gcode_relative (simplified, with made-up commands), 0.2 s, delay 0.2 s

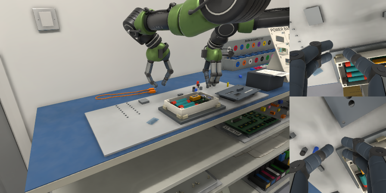R 415 5 78, -3 8 -100, -94 33 5, 13, tips 0 -16 146, 12 14 147, -12 14 147. L 476 217 104, 0 0 -100, -29 -96 0, 17, tips 0 18 146, 12 -16 147, -12 -17 146. Base. Camera -104 566 308, 84 -41 -36, -46 -89 -7

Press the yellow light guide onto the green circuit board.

T1 G91 G1 X12.4 Y-42.6 Z-1.3 A1.4 B1.1 C-7.5 S13.1
T2 G91 G1 X0.0 Y0.0 Z0.0 A0.0 B0.0 C0.0 S17.5
